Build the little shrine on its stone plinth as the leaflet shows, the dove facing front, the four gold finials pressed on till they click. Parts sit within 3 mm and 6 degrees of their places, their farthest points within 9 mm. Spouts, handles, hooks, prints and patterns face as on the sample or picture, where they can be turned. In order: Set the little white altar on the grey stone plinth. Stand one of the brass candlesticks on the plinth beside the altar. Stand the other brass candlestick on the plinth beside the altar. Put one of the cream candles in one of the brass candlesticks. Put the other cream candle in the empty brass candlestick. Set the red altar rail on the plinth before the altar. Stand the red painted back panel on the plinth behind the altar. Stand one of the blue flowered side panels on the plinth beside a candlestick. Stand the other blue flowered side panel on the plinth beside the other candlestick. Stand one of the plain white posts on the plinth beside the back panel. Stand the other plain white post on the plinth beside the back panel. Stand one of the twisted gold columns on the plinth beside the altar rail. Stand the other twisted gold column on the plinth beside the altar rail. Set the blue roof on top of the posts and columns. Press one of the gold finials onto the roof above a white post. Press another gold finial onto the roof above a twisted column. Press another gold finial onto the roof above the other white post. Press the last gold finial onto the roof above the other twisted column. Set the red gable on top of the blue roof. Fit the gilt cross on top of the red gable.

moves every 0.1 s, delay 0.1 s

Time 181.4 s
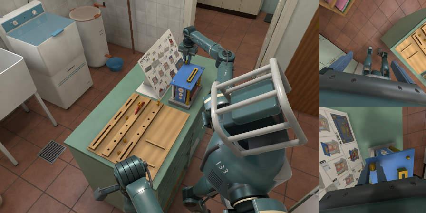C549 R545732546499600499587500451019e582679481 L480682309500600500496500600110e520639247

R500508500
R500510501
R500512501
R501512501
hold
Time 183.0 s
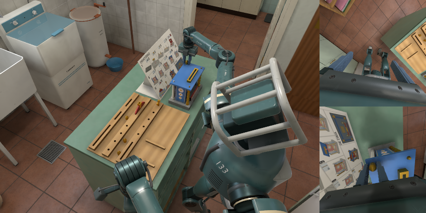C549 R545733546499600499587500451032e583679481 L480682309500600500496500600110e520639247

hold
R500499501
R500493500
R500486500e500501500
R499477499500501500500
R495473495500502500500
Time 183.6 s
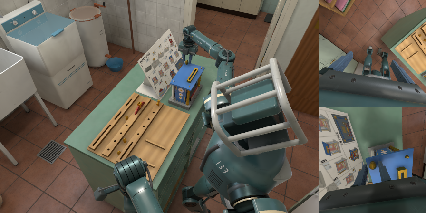C549 R545728546499600499587500451032e582679481 L480682309500600500496500600110e520638246

R486481482500507499500
R475493469500511500503
R468502461500514500500
R465506458500516500500e507505498
R465508458500516501500
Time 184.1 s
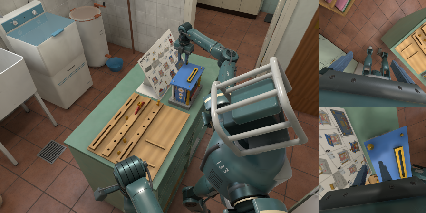C549 R534722533500600500577500436035e586678480 L480682309500600500496500600110e520639246

R465509458499516501500
R465510457499516500500
R465511457499516500503
R466512457499516501500
R467513458500516501500e485503504
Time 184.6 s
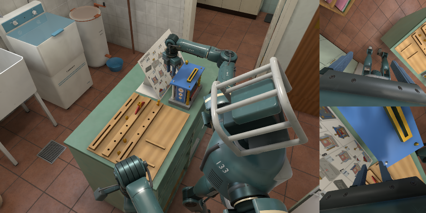C549 R515727511500600499555500417038e582679481 L480682309500600500496500600110e520639246

R468514458500516500500e481504504
R468514458499516500500
R469515457499517500500
R469515457500517500500
R469516458500516500500
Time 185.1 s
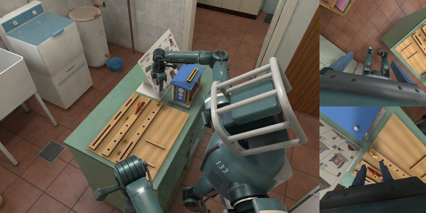C549 R496736486500600500526500403038e570680483 L480682309500600500496500600110e520639246

R469516458500516501500
R469516458500516500500
R469516458500516500500
R469516458500516500500
R469516458499516501500
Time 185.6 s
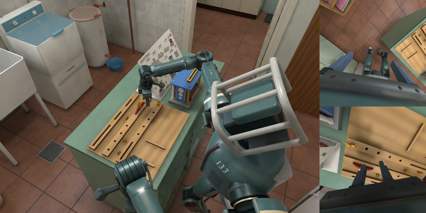C549 R480744467500600500500500400038e550682483 L480682309500600500496500600110e520639246

R469516458499516501500
R469516458500517500500e457505486
R469516458500516500500
R469515459500516500500
R472517461500515500500
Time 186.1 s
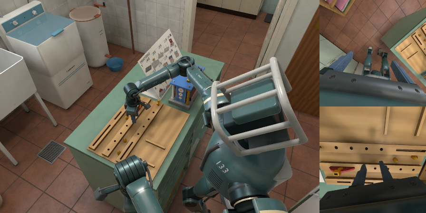C549 R463752445500600499471500404038e527686475 L480682309500600500496500600110e520639246

R474517465500513501500
R480517473500510501500
R486516480500508500500
R492514488500505500500
R495510493
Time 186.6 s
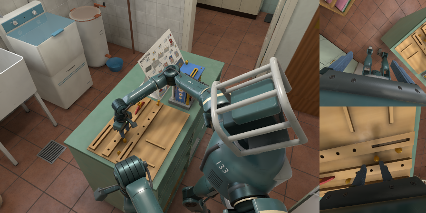C549 R451762430501600500452500413038e514691466 L480682309500600500496500600110e520639246

R497508497500501500500
R499506498500501500500
R499504500
hold
hold
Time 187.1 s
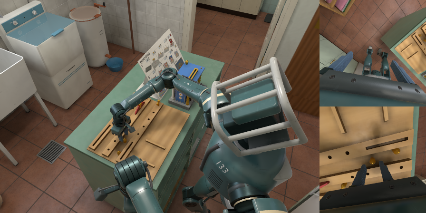C549 R450764429501600500450500413038e513692465 L480682309500600500496500600110e520639246

R500500500
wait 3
R501505500
R502511500
R502516500
R501517499
R500516499
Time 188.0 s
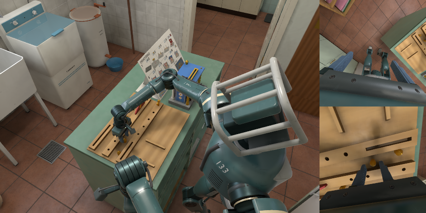C549 R451769429501600500450500413038e513694464 L480682309500600500496500600110e520639246

R500513500500499501500
hold
R500502500
hold
R500500500500500500471
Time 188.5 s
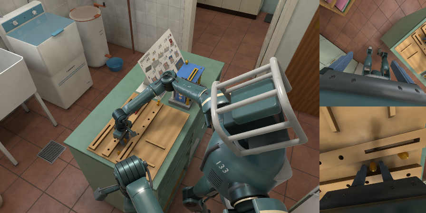C549 R451774429500600500451500413038e513696464 L480682309500600500496500600110e520639246

hold
hold
hold
hold
hold
